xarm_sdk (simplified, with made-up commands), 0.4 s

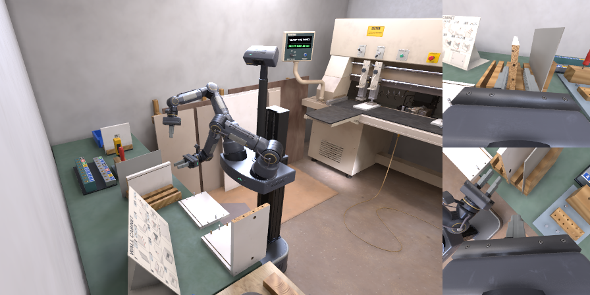R 425 -353 265, 32 39 -87, 77 -63 0, 0. L 477 -173 145, 99 10 -1, 10 -100 0, 32. Base. Camera 1049 1160 946, -50 -75 -43, -83 56 -1
right.set_servo_cartesian([425.0, -353.0, 265.3, -179.9, -30.1, 50.6])
right.set_gripper_position(0)
left.set_servo_cartesian([476.9, -173.0, 144.6, 167.2, -89.7, 18.5])
left.set_gripper_position(247)
base.move(0.0, 0.0, 0.0)

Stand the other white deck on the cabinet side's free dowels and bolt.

right.set_servo_cartesian([425.1, -353.1, 265.2, -179.8, -30.1, 50.6])
left.set_servo_cartesian([498.1, -165.1, 115.7, 184.4, -89.6, 1.9])
base.move(0.0, 0.2, 0.0)
